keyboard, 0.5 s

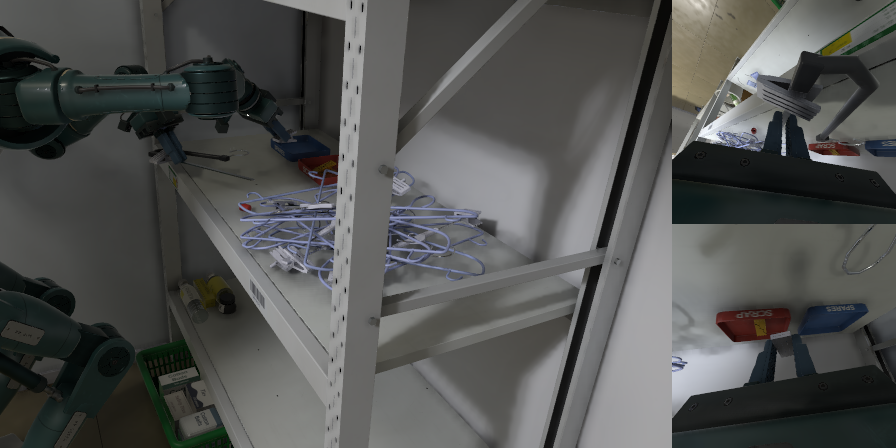R -114 403 1357, 51 72 47, -68 1 73, 23. L -346 453 1303, 54 79 -30, 48 0 88, 7. Base. Camera 507, 2 42 91, 100 -5 0

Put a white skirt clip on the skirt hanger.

R> a9 r3 s117 k3 q10 j3 x23 L> x7
